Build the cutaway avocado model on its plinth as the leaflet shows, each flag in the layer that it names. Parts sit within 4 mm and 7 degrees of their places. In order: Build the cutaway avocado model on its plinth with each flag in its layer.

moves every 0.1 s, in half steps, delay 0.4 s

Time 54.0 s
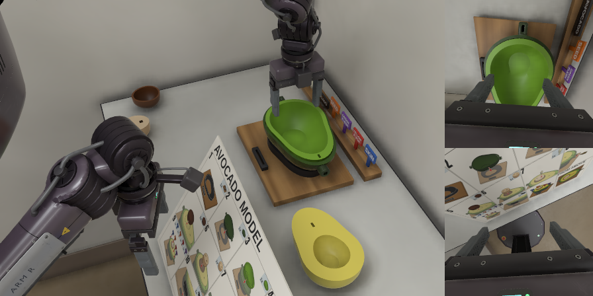C545 R465681378508600499495500400110e402657317 L533706485502600491595500530088e467594485

hold
hold
B501499500
B507494498
L497498498 B518485494
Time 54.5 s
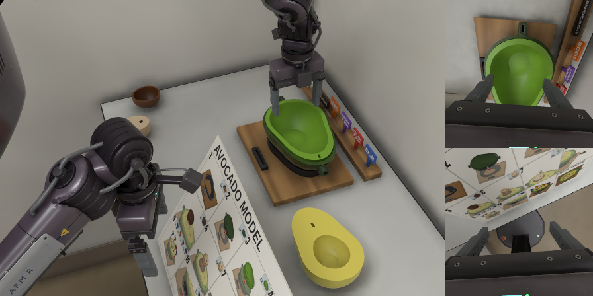C545 R465681378508600499495500400110e401657317 L533706485502600491595500530088e467594485

B529475490
B536469487
B537468487
B532473489
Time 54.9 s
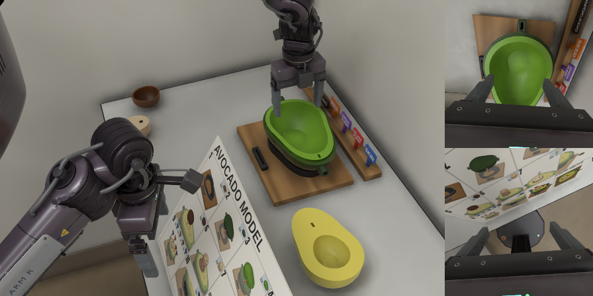C545 R467680375509600499494499400110e404657314 L535706482503600491595500530088e471594481

B521482493
B508493498
hold
hold
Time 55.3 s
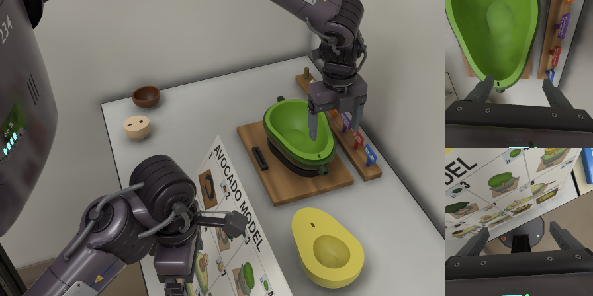C545 R484681356508600500490500400110e416657299 L556706459501600492597501526088e489594463

hold
L505502491500500500500
hold
hold
